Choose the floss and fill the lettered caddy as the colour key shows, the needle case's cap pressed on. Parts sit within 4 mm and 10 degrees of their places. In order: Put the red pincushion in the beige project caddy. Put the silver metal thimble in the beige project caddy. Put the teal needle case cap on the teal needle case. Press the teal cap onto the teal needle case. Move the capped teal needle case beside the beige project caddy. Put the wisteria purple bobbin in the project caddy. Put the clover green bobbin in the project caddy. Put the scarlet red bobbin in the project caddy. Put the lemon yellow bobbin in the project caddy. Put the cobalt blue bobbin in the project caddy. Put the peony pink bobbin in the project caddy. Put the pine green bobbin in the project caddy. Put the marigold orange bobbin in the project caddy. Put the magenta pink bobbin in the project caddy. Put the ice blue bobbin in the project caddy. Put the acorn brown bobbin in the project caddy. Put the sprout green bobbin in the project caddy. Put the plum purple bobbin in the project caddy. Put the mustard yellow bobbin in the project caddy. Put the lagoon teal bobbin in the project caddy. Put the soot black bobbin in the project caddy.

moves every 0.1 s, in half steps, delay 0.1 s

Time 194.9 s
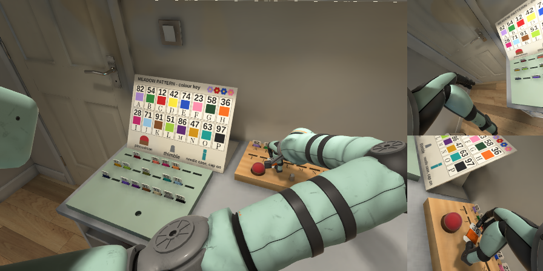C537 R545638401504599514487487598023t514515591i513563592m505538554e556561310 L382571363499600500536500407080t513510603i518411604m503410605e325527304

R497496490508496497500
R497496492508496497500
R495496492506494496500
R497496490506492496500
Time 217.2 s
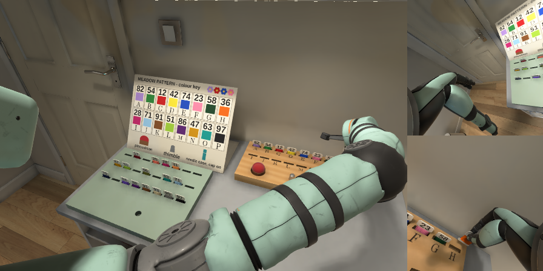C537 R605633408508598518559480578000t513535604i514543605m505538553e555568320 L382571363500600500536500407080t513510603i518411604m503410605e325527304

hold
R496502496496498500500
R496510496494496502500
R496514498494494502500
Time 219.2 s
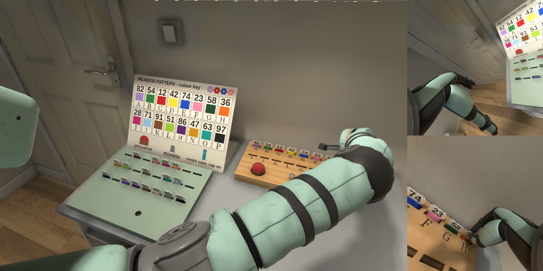C537 R605643407507599513557485581000t514535604i514543604m505538553e555573324 L382571363499600500536500407080t513510603i518411604m503410605e325527304

Ri502488495
R498494498
Ri499485493
Ri502487494
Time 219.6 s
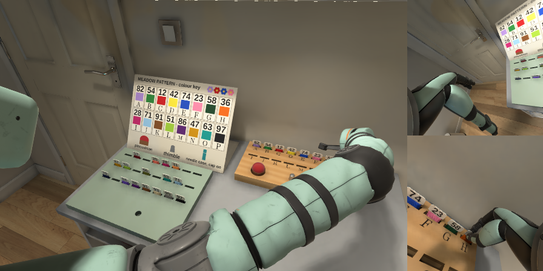C537 R604643407507599513557485581000t514535604i514544605m505538553e555573324 L382571363499600500536500407080t513510603i518411604m503410605e325527304

hold
hold
Rt503507497i501493497
R498496498t500499500i499500500
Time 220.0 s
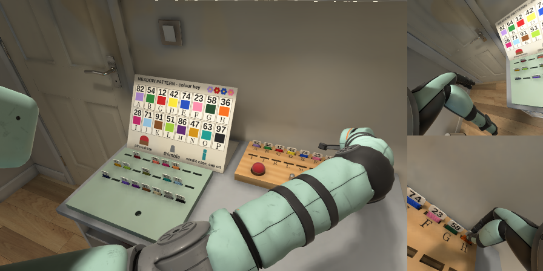C537 R604643407507599513557485581000t514535604i514544605m505538553e555573324 L382571363499600500536500407080t513510603i518411604m503410605e325527304

Ri500501500
Rt501499500i500502500
Rt501499500i500502500
R498492498t501498500i500503500
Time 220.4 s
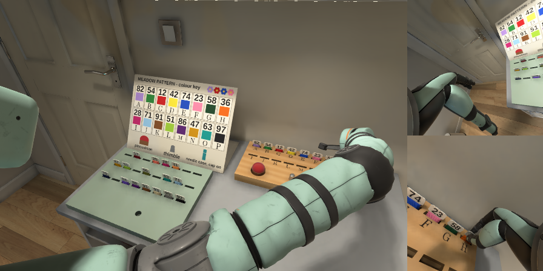C537 R605643407507599513557485581000t514533604i514546605m505538553e555573324 L382571363499600500536500407080t513510603i518411604m503410605e325527304

R498484498t500494500i499506500m500499504
R496478498t499494500m500499503
R496474496m500499506
R496472496m500500504
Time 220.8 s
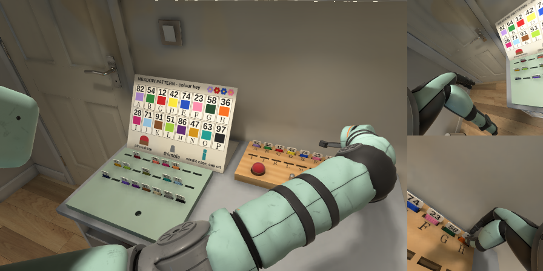C537 R604640407507599513557485581003t513528604i513551605m506537556e555572323 L382571363499600500536500407080t513510603i518411604m503410605e325527304

R492466495500508502500i500501500m500500504
R485460491498518502500m500501503
R473458484498526504500m500500502
R464460477498534504500m500500502
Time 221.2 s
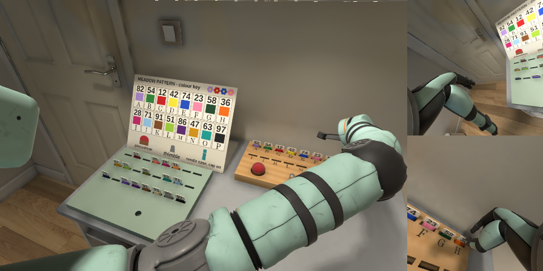C537 R602633406507599512564487576005t513527604i513552605m506537560e555568321 L382571363499600500536500407080t513510603i518411604m503410605e325527304

R456470475496538504500
R452478473496538504500
R448486470496536506500
R444492468498536506500
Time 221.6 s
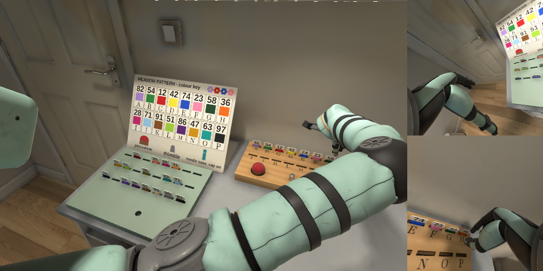C537 R593628401506599508583490555005t513527604i513552605m506537562e556563315 L382571363499600500536500407080t513510603i518411604m503410605e325527304

R438494466496538506500
R432496463496538506500
R429498459496536506500
R423498454494536506500
